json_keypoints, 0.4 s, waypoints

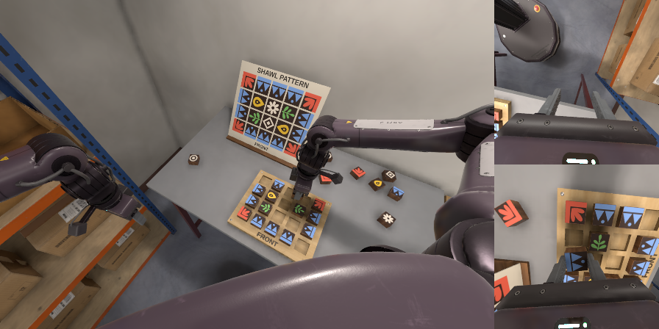R 404 -298 872, -1 0 -100, -80 59 0, 39. L 435 243 943, 0 0 -100, 59 80 0, 60. Base. Camera 126 -20 1517, 56 -17 -81, -28 -96 0
{"right": {"points": [404.2, -297.4, 991.5, 427.2, -315.3, 871.5, 379.9, -280.4, 871.6]}, "left": {"points": [435.0, 243.0, 1063.2, 458.5, 275.1, 943.2, 411.2, 210.9, 943.3]}, "base": [0.0, 0.0, 0.000]}

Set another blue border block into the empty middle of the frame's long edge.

{"right": {"points": [428.1, -285.5, 983.5, 444.8, -303.9, 863.6, 411.1, -268.7, 863.4]}, "left": {"points": [434.8, 242.7, 1063.3, 458.3, 274.9, 943.3, 411.0, 210.7, 943.3]}}
